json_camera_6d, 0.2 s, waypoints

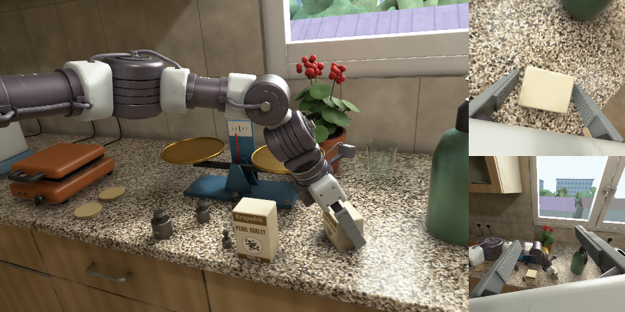R 23 -209 269, 26 -34 90, 90 -26 -36, 104. L 219 135 704, 54 74 39, 15 37 -92, 100. Camera 457, -11 -91 -39
{"right": {"position": [0.023, -0.209, 0.269], "rotation": [-0.358, -0.904, -0.234, 0.896, -0.263, -0.357], "gripper": 0.104}, "left": {"position": [0.219, 0.135, 0.704], "rotation": [0.826, -0.557, -0.090, 0.149, 0.369, -0.917], "gripper": 0.100}}

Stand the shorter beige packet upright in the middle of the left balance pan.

{"right": {"position": [0.023, -0.209, 0.269], "rotation": [-0.359, -0.903, -0.235, 0.896, -0.263, -0.358], "gripper": 0.104}, "left": {"position": [0.220, 0.138, 0.706], "rotation": [0.824, -0.561, -0.080, 0.161, 0.368, -0.916], "gripper": 0.064}}
